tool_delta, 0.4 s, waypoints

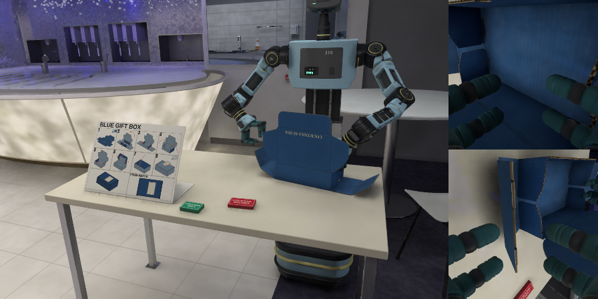R 144 478 1538, 58 71 -41, 58 -71 -40, 38, tips 19 -27 112, 19 27 111, -19 27 112, -19 -27 112. L 387 532 1366, -55 75 36, 62 66 -43, 36, tips 19 26 111, 19 -26 110, -19 -26 110, -19 26 111. Base. Camera 612, -1 32 95, 100 4 0

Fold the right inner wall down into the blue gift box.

R500441546501500500509t500496504i500505504m500504504r500496504 L503507509505502499502t500504502i500499500m500500500r500507503 B500500500
